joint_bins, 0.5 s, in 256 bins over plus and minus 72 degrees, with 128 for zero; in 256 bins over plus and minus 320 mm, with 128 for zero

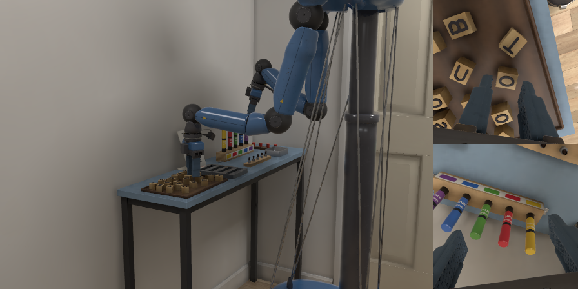R joints 26 -9 138 0 -110 -35, 372 -357 224, 29 -14 -95, -13 97 -19, 94. L joints -4 8 90 0 -99 46, 486 190 62, -1 0 -100, -67 74 0, 32. Torso joints 765. Base. Camera -67 2035 531, 24 -95 -18, -97 -24 0

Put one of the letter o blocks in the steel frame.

128 128 128 128 128 128 255 129 128 123 128 134 128 86 128 128 128 128
